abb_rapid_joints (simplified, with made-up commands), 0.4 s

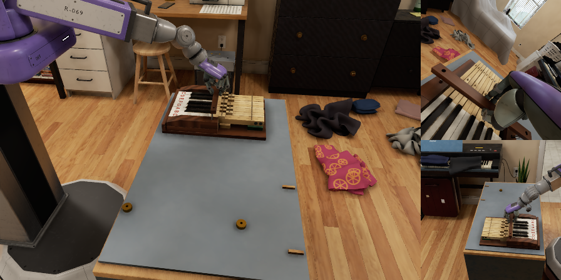R joints -26 68 47 -25 -36 41, 603 237 118, 1 0 -100, 100 3 1, 14, tips 15 32 122, 23 61 123, 7 61 123, -8 28 65, -17 31 56. Torso joints 688. Base. Camera 699 -758 663, -9 79 -61, 99 12 0
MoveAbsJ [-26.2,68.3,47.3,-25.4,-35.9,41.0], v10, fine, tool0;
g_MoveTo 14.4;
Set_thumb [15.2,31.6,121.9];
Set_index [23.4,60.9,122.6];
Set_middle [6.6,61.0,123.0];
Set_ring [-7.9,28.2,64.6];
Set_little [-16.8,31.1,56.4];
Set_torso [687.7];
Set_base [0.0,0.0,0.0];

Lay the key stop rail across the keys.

MoveAbsJ [-26.2,68.3,48.0,-25.4,-36.5,41.2], v10, fine, tool0;
g_MoveTo 0.0;
Set_thumb [16.3,44.4,117.3];
Set_index [22.7,55.7,121.3];
Set_middle [6.1,54.2,120.2];
Set_ring [-8.1,28.3,63.8];
Set_little [-16.3,31.2,57.1];
